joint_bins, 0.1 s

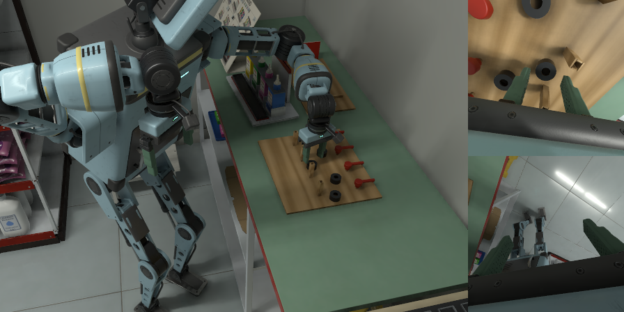R joints 1 137 47 113 -42 88 -131, 356 -244 429, 0 0 -100, 0 -100 0, 110. L joints 90 57 -86 103 78 -81 18, 465 314 58, 0 0 -100, -49 -87 0, 49. Torso joints 466. Base. Camera 888 -787 1091, -42 62 -67, 83 56 0

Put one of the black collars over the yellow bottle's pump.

128 128 128 128 128 128 128 255 127 127 127 127 127 129 128 113 128 128 128 128
